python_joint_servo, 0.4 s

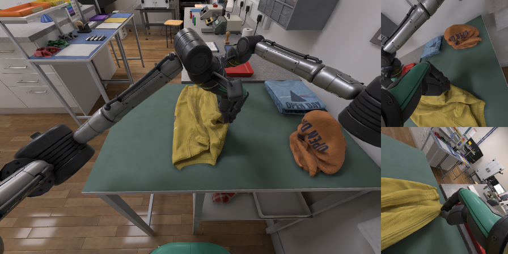R joints 88 26 -82 58 87 -46 -14, 700 -91 975, 14 3 -99, 74 67 12, 0, tips 11 46 122, 17 56 126, 4 56 127, -13 48 122, -27 50 110. L joints 65 13 -54 105 57 -85 10, 433 -105 1027, 0 -1 -100, -46 89 -1, 0, tips 16 -40 126, 22 -52 126, 2 -47 125, -12 -47 122, -28 -49 110. Torso joints 272. Base. Head 0 42. Camera 124 0 1325, 68 0 -74, 0 -100 0
right.servo_j([1.532, 0.456, -1.430, 1.012, 1.526, -0.808, -0.249])
right.gripper.move(0.000)
right.move_thumb(0.011, 0.046, 0.122)
right.move_index(0.017, 0.056, 0.126)
right.move_middle(0.004, 0.056, 0.127)
right.move_ring(-0.013, 0.048, 0.122)
right.move_little(-0.027, 0.050, 0.110)
left.servo_j([1.131, 0.234, -0.943, 1.836, 0.989, -1.478, 0.183])
left.gripper.move(0.000)
left.move_thumb(0.016, -0.040, 0.126)
left.move_index(0.022, -0.052, 0.126)
left.move_middle(0.002, -0.047, 0.125)
left.move_ring(-0.012, -0.047, 0.122)
left.move_little(-0.028, -0.049, 0.110)
torso.move(0.272)
base.move(0.000, 0.000, 0.000)
head.move(-0.001, 0.732)

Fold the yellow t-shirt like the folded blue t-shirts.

right.servo_j([1.493, 0.511, -1.408, 1.019, 1.532, -0.786, -0.297])
right.move_thumb(0.018, 0.069, 0.110)
right.move_index(0.019, 0.037, 0.118)
right.move_middle(0.005, 0.044, 0.121)
left.servo_j([1.147, 0.138, -0.962, 1.708, 1.034, -1.390, 0.022])
left.move_thumb(0.019, -0.076, 0.109)
left.move_index(0.019, -0.032, 0.118)
left.move_middle(0.005, -0.039, 0.121)
head.move(-0.001, 0.734)
